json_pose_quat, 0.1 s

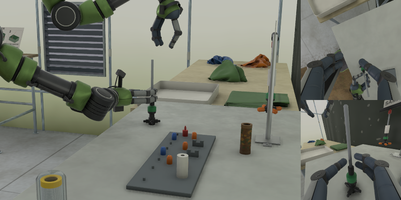R 537 30 105, 87 50 -3, 50 -87 2, 17, tips 0 -18 145, 12 16 146, -12 17 147. L 603 210 254, -7 7 -99, 71 -70 -10, 38, tips 0 28 145, 12 -27 147, -12 -27 147. Base. Camera 454 -1258 380, 6 97 -22, 100 -6 1
{"right": {"position": [0.537, 0.030, 0.105], "rotation": [0.172, -0.692, -0.194, -0.674], "gripper": 0.017, "thumb": [0.000, -0.018, 0.145], "index": [0.012, 0.016, 0.146], "middle": [-0.012, 0.017, 0.147]}, "left": {"position": [0.603, 0.210, 0.254], "rotation": [0.047, -0.922, -0.383, 0.020], "gripper": 0.038, "thumb": [0.000, 0.028, 0.145], "index": [0.012, -0.027, 0.147], "middle": [-0.012, -0.027, 0.147]}, "base": [0.000, 0.000, 0.000]}

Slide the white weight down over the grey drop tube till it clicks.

{"right": {"position": [0.536, 0.030, 0.105], "gripper": 0.019, "index": [0.012, 0.017, 0.146], "middle": [-0.012, 0.018, 0.147]}, "left": {"thumb": [0.000, 0.028, 0.146]}}
